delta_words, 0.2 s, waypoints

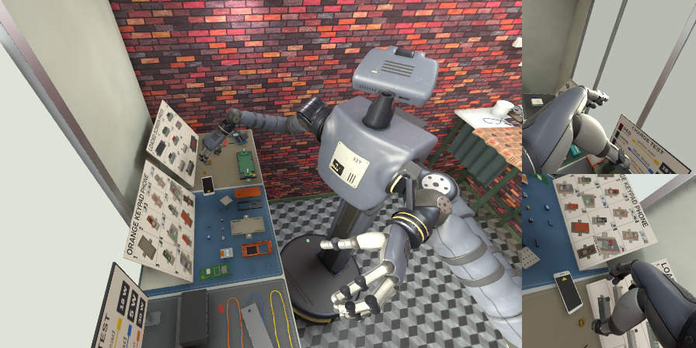R -227 793 870, -30 95 6, -63 -16 -76, 73, tips 15 3 124, 23 91 125, 6 91 125, -10 41 66, -21 39 60. L 123 396 167, -92 38 -7, 7 35 93, 96, tips 15 12 123, 21 -106 124, 4 -106 125, -13 -107 122, -28 -104 102. Base. Camera 1805, 1 72 69, 100 -1 0

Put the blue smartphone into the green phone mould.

R left 3 away 5 cw 1 open 1t500500501i500500500r500500499l500500499 L right 0 B500500500
